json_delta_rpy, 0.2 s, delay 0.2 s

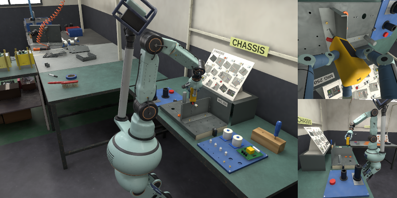R 369 87 264, 25 43 -87, 44 75 50, 40, tips 0 -26 144, 24 13 146, -26 14 145. Base. Camera -564 -1111 961, 40 80 -45, 90 -45 0

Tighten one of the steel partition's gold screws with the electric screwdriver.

{"arm": {"position": {"x": 0.0, "y": 0.3, "z": -4.4}, "rotation": {"roll": -0.1, "pitch": -0.1, "yaw": 0.2}, "grip": 0.17, "thumb": {"thumb_x": 0.0, "thumb_y": -1.0, "thumb_z": 0.5}}}
